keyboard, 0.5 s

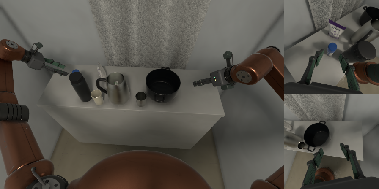R 304 559 475, -16 84 52, 96 0 30, 69. L -491 656 657, 51 80 31, 51 0 -86, 62. Camera 848, 0 81 58, 100 0 0

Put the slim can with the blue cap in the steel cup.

R> d28 r2 s6 i1 z56
